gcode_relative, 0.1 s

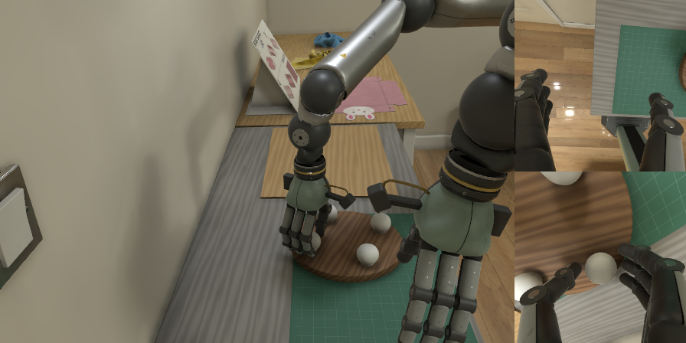R 613 -7 48, 1 1 -100, 53 85 1, 52, tips 0 -34 145, 23 31 146, 0 36 147, -23 34 147. L 485 346 221, 26 -1 -97, 0 -100 1, 126, tips 0 76 145, 23 -74 147, 0 -74 147, -23 -74 147. Base. Camera 599 802 617, 12 -88 -45, -99 -10 -7

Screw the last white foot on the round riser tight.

T1 G91 G1 X0.4 Y0.0 Z0.2 A-0.1 B-0.4 C12.5 S49.8
T1 M100 (middle) 0.0 -1.1 0.1
